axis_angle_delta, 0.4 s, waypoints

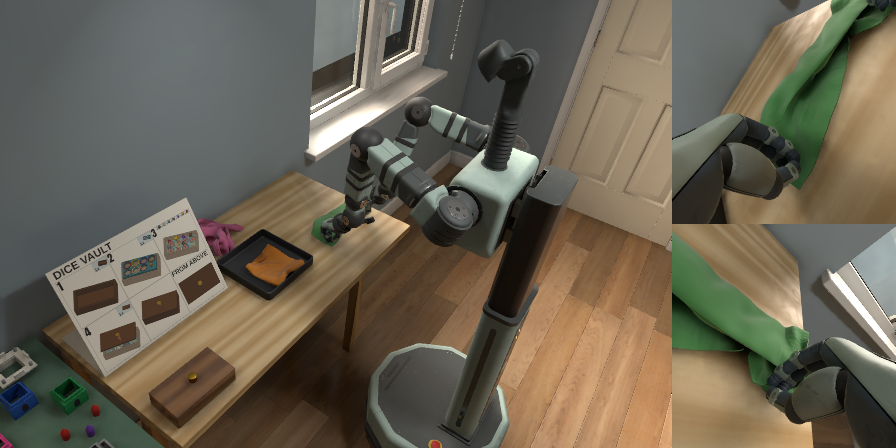R 482 -121 12, 2 0 -100, 88 -47 2, 0, tips 13 36 102, 19 46 104, 5 46 103, -8 34 51. L 487 76 12, 3 -1 -100, -96 26 -3, 0, tips 14 -38 101, 19 -47 104, 5 -45 103, -8 -34 53. Base. Camera -263 1276 1194, 41 -67 -62, -82 -57 8

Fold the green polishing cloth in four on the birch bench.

right position: 0.0 0.0 -0.1; rotation: -0.05 0.99 0.11 0.3; thumb: 0.0 0.1 0.0; index: 0.0 -0.1 0.0; middle: 0.0 -0.1 0.0; ring: 0.0 0.1 -0.3
left position: 0.0 0.0 -0.1; rotation: 0.44 0.90 0.04 0.1; gripper: 1.4; thumb: -0.2 1.2 0.4; index: 0.1 -0.7 0.2; middle: 0.1 -0.6 0.3; ring: 0.0 0.0 0.3
base: 0.0 0.0 0.0
